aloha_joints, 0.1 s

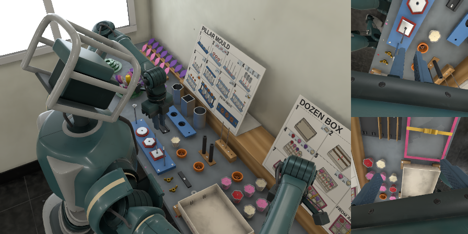R joints 138 74 -128 108 -76 95 -79, 395 -387 232, 0 0 -100, -94 -34 0, 110. L joints 116 49 -106 134 -76 80 6, 313 155 181, 1 -3 -100, 97 24 0, 18. Torso joints 366. Base. Camera -45 -651 992, 35 66 -66, 88 -48 -1
[2.017, 0.861, -1.854, 2.344, -1.328, 1.389, 0.100, 0.16, 2.416, 1.283, -2.235, 1.883, -1.320, 1.653, -1.386, 1.00, 0.366, 0.000, 0.000, 0.000]

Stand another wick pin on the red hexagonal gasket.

[1.969, 0.746, -1.840, 2.163, -1.328, 1.401, -0.008, 0.16, 2.416, 1.284, -2.235, 1.883, -1.320, 1.653, -1.386, 1.00, 0.366, 0.000, 0.000, 0.000]
